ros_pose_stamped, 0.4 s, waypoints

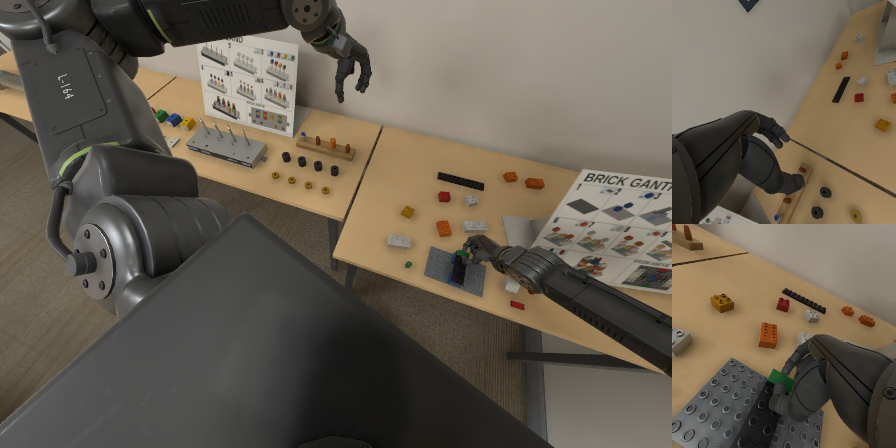R 506 -105 815, -18 27 -95, 96 27 -10, 5, tips 15 26 91, 15 50 91, 5 38 56, -8 35 50, -18 34 46. L 511 310 1125, 0 0 -100, -98 18 0, 45, tips 12 -10 104, 20 -68 105, 5 -68 105, -8 -34 55, -18 -33 50. Base. Camera 106 41 1416, 38 29 -88, 61 -79 0
right_pose: {position: {x: 0.5063, y: -0.1052, z: 0.8154}, orientation: {x: -0.602, y: -0.781, z: -0.055, w: 0.156}}
right_gripper: {position: 0.0054}
right_thumb: {thumb_x: 0.0146, thumb_y: 0.0257, thumb_z: 0.0908}
right_index: {index_x: 0.0154, index_y: 0.0499, index_z: 0.0911}
right_middle: {middle_x: 0.0054, middle_y: 0.0376, middle_z: 0.0557}
right_ring: {ring_x: -0.0081, ring_y: 0.0354, ring_z: 0.0501}
right_little: {little_x: -0.0181, little_y: 0.0338, little_z: 0.0456}
left_pose: {position: {x: 0.5111, y: 0.3100, z: 1.1253}, orientation: {x: 0.641, y: -0.767, z: 0.001, w: 0.002}}
left_gripper: {position: 0.0446}
left_thumb: {thumb_x: 0.0123, thumb_y: -0.0105, thumb_z: 0.1045}
left_index: {index_x: 0.0199, index_y: -0.0677, index_z: 0.1048}
left_middle: {middle_x: 0.0053, middle_y: -0.0675, middle_z: 0.1049}
left_ring: {ring_x: -0.0083, ring_y: -0.0342, ring_z: 0.0551}
left_little: {little_x: -0.0180, little_y: -0.0330, little_z: 0.0500}
base: {forward: 0.0000, left: 0.0000, turn_left: 0.000}

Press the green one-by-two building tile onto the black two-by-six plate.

right_pose: {position: {x: 0.5055, y: -0.1042, z: 0.8115}, orientation: {x: -0.602, y: -0.781, z: -0.055, w: 0.156}}
right_gripper: {position: 0.0000}
right_thumb: {thumb_x: 0.0144, thumb_y: 0.0293, thumb_z: 0.0898}
right_index: {index_x: 0.0163, index_y: 0.0461, index_z: 0.0900}
right_middle: {middle_x: 0.0054, middle_y: 0.0376, middle_z: 0.0552}
right_ring: {ring_x: -0.0081, ring_y: 0.0354, ring_z: 0.0502}
right_little: {little_x: -0.0180, little_y: 0.0337, little_z: 0.0457}
left_pose: {position: {x: 0.5110, y: 0.3098, z: 1.1254}, orientation: {x: 0.641, y: -0.767, z: 0.001, w: 0.001}}
left_gripper: {position: 0.0448}
left_thumb: {thumb_x: 0.0121, thumb_y: -0.0105, thumb_z: 0.1045}
left_index: {index_x: 0.0199, index_y: -0.0679, index_z: 0.1048}
left_middle: {middle_x: 0.0052, middle_y: -0.0679, middle_z: 0.1049}
left_little: {little_x: -0.0173, little_y: -0.0331, little_z: 0.0496}
base: {forward: 0.0001, left: 0.0000, turn_left: 0.000}
